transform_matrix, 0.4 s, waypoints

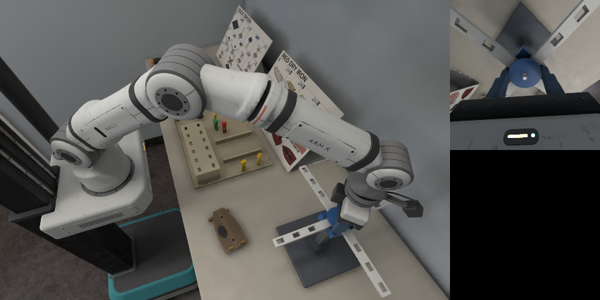R 628 -373 234, -1 1 -100, -69 -72 1, 57. Base. Camera 305 -519 811, 16 60 -78, 95 -31 -4
matrix: 0.719 -0.695 -0.015 0.628 -0.695 -0.719 0.006 -0.373 -0.015 0.006 -1.000 0.234; gripper: 0.057
base: 0.000 0.000 0.000

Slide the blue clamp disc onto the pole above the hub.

matrix: 0.719 -0.695 -0.014 0.628 -0.695 -0.719 0.005 -0.373 -0.014 0.006 -1.000 0.234; gripper: 0.068
